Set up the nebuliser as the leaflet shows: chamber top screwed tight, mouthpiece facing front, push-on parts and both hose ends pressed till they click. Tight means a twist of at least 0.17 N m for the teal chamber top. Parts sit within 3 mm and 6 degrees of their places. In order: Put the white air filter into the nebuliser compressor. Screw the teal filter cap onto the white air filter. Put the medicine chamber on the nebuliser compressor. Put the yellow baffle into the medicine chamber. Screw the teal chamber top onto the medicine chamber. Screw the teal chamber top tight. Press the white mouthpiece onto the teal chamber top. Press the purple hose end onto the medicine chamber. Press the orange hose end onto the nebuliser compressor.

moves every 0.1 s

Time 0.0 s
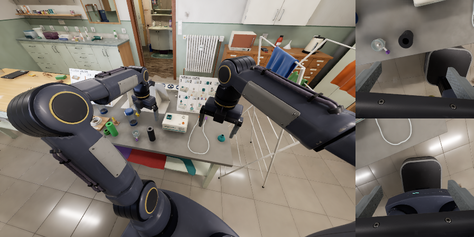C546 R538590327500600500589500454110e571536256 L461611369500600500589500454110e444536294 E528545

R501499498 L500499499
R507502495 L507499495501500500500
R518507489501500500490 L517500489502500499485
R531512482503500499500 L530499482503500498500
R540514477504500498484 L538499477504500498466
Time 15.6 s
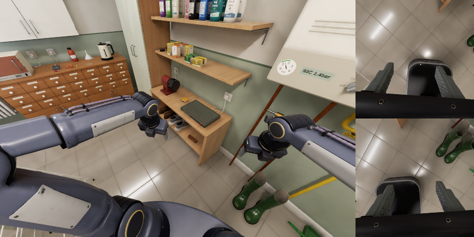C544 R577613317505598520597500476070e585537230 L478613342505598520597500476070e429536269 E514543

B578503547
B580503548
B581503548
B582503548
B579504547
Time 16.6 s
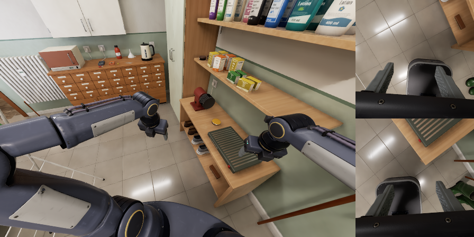C544 R577613317505598519597500476070e584537229 L478613342505598520597500476070e429536268 E514543

B577503546
B574503544
B573503544
B571503542
B570502541
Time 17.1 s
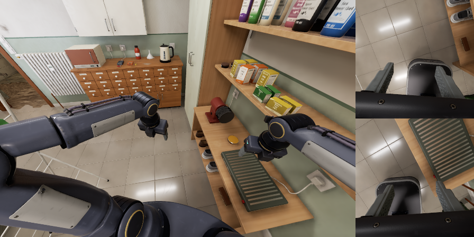C544 R577613317505598520597500476070e586537234 L478613342505598520597500476070e430536271 E514543

B569502541
B566502540
B566502539
B563502538
B560502536
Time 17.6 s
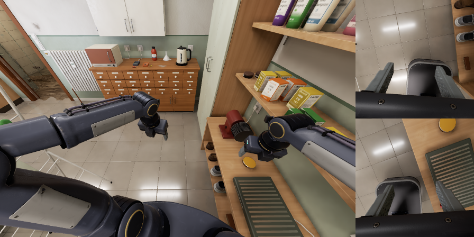C544 R577613317505598520597500476070e585537230 L478613342505598520597500476070e429536268 E514543

B557502534
B555502532
B552501531
B551501530
B547501528
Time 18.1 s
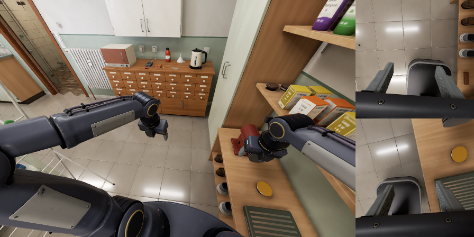C544 R577613317505598520597500476070e585537230 L478613342505598520597500476070e429536269 E514543

B545501527
B541501525
B538501523
B535501521
B532500519
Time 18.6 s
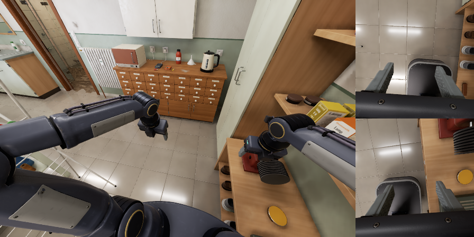C544 R577613317505598520597500476070e585537230 L478613342505598520597500476070e430536269 E514543

B527500516
B524500514
B521500513
B518500511
B514500508
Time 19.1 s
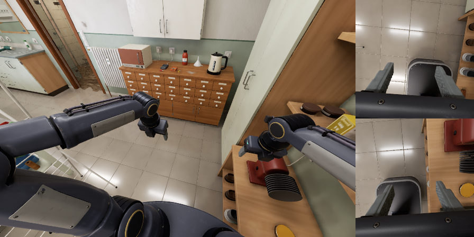C544 R577613317505598520597500476070e585537230 L478613342505598520597500476070e429536268 E514543

B511500506
B507500505
B504500503
B502500501
B503500502
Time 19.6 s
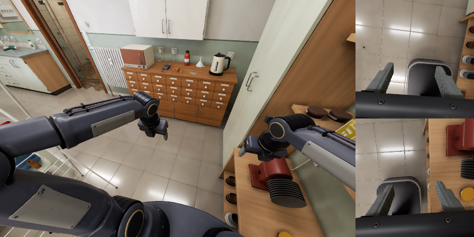C544 R577613317505598520597500476070e585537230 L478613342505598520597500476070e430536269 E514543

B507500504
B511500507
B515501509
B518501511
B521500513
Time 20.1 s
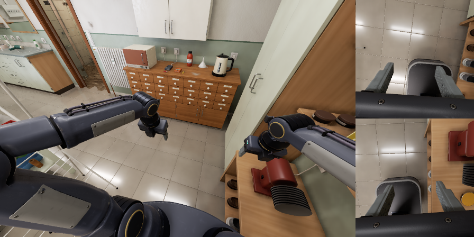C544 R577613317505598520597500476070e585537230 L478613342505598520597500476070e430536269 E514543

B525500516
B529500518
B532500520
B535501522
B539501524
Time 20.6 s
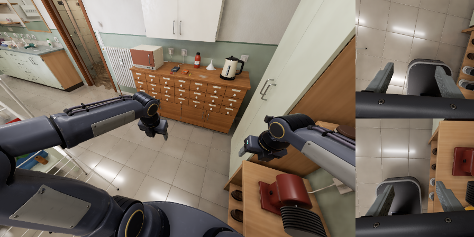C544 R577613317505598520597500476070e585537231 L478613342505598520597500476070e430536269 E514543

B541501525
B545501528
B548501530
B550501532
B554501534
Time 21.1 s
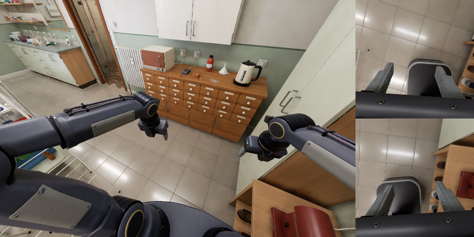C544 R577613317505598520597500476070e585537230 L478613342505598520597500476070e430536269 E514543

B557502535
B558502536
B562502539
B564502540
B565502541
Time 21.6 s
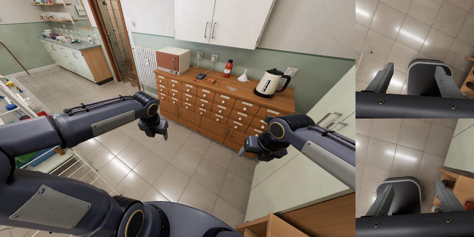C544 R577613317505598520597500476070e586537234 L478613342505598520597500476070e430536271 E514543

B567503542
B569503543
B572503545
B574503547
B573503546
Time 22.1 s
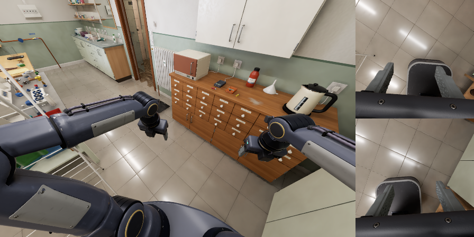C544 R577613317505598520597500476070e584537230 L478613342505598520597500476070e429536268 E514543

B576503547
B576503547
B578503549
B578503549
B580503550
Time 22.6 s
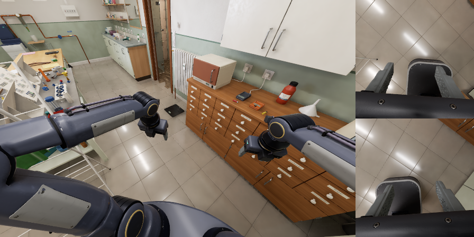C544 R577613317505598520597500476070e585537230 L478613342505598520597500476070e429536269 E514543

B580503550
B580503550
B580504550
B579504549
B581504551
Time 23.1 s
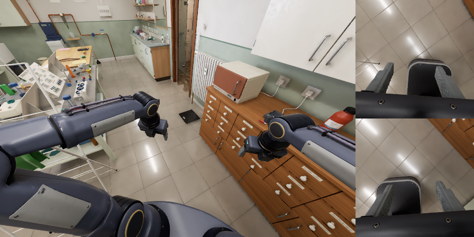C544 R577613317505598520597500476070e585537231 L478613342505598521597500476070e430536269 E514543

B579503550
B579503550
B579503549
B576503547
B577503548
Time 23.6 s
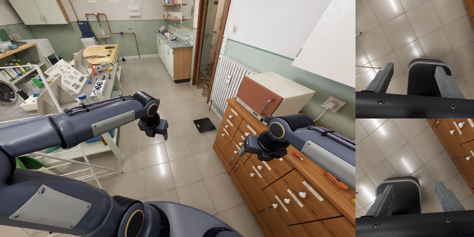C544 R577613317505598520597500476070e585537230 L478613342505598520597500476070e429536269 E514543

B574503546
B575503547
B572503545
R499499499 B570503544
B570503544
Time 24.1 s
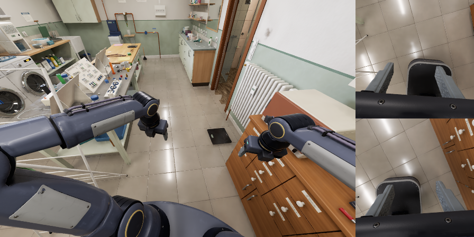C544 R577613317505598520597500476070e585537230 L478613342505598520597500476070e429536269 E514543

B568502543
B564502540
B562502539
B561502538
B557502535
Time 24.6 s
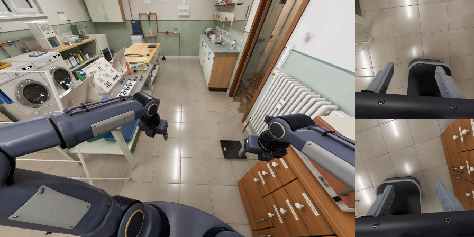C544 R577613317505598520597500476070e585537230 L478613342505598520597500476070e429536269 E514543

B555502534
B553502533
B550501532
B547501530
B544501528
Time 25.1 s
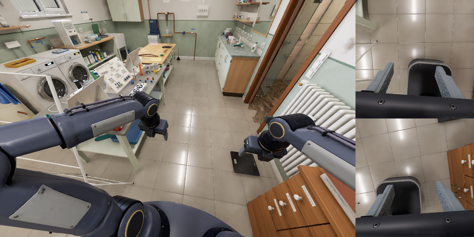C544 R577613317505598520597500476070e585537230 L478613342505598520597500476070e429536269 E514543

B541501526
B537501523
B535500521
B531500519
B528500518
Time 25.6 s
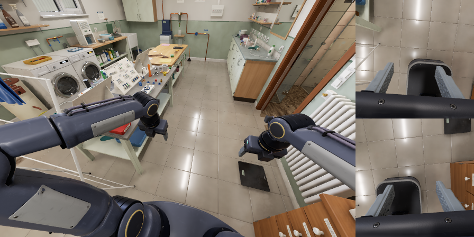C544 R577613317505598520597500476070e585537230 L478613342505598520597500476070e429536269 E514543

B523501515
B521501513
B517500511
B514500508
B510500506
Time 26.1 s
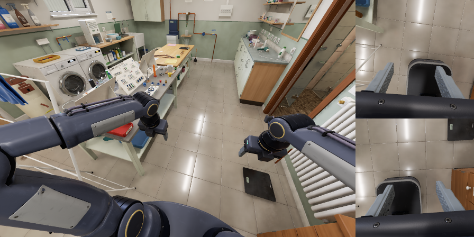C544 R577613317505598520597500476070e585537230 L478613342505598520597500476070e430536269 E514543

B506500504
hold
hold
hold
hold
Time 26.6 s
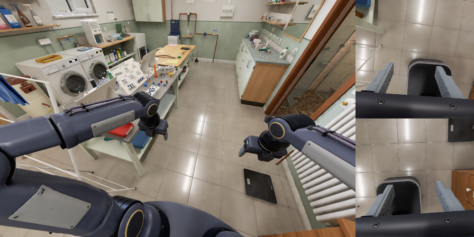C544 R577613317505598520597500476070e585537230 L478613342505598520597500476070e430536269 E514543

hold
B502500500
B506500500
B512500500
B520500500
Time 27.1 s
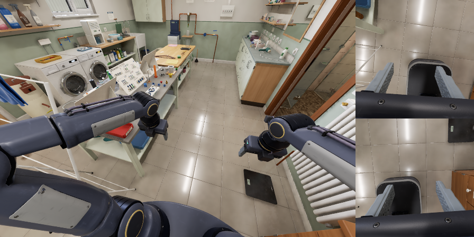C544 R577613317505598520597500476070e585537231 L478613342505598521597500476070e430536269 E514543

B527500500
B534500500
B539500500
B545499500
B551499500
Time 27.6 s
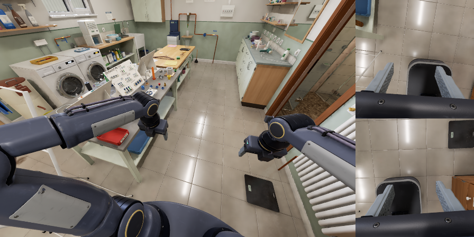C544 R578613317505598520597500476070e585537231 L478613342505598521597500476070e430536270 E514543

B556500500
B560500500
B566500500
B568500500
B571500500
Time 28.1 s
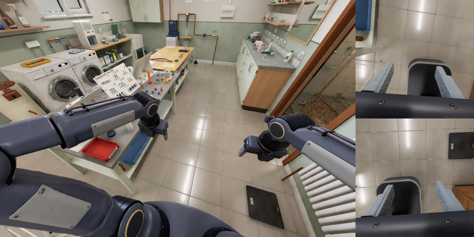C544 R577613317505598520597500476070e586537234 L478613342505598520597500476070e431536273 E514543

B572499500
B574499500
B576499500
B577500500
B576500500
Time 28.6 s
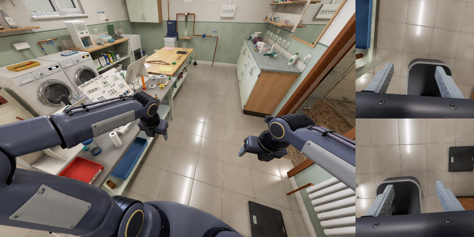C544 R577613317505598520597500476070e585537230 L478613342505598520597500476070e429536269 E514543

B576500499
B572499499
B570499500
B567500500
B564500500
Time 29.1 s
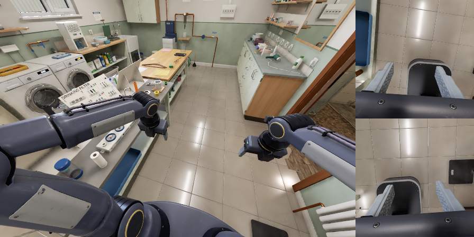C544 R577613317505598520597500476070e585537230 L478613342505598520597500476070e429536269 E514543

B560500500
B556500500
B551500500
B545499500
B539499500
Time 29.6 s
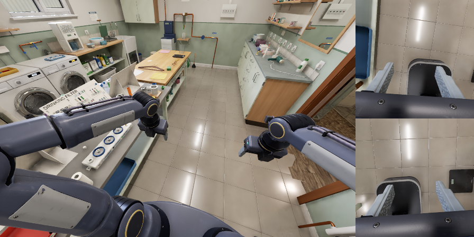C544 R577613317505598520597500476070e585537229 L478613341505598520597500476070e430536268 E514543

B533500500
B525500500
B519500500
B512500500
B506500500
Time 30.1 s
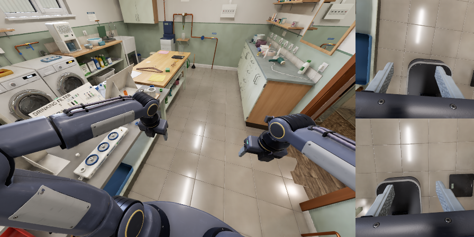C544 R577613317505598520597500476070e585537229 L478613341505598520597500476070e429536268 E514543

B503500503
B503500509
B505499516
B507499524
B509499531
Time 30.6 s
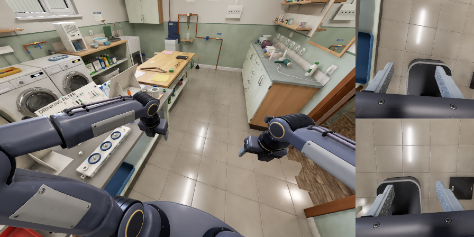C544 R577613317505598520597500476070e585537230 L478613342505598520597500476070e430536269 E514543

B512499538
B514499544
B516499550
B518498557
B520498563
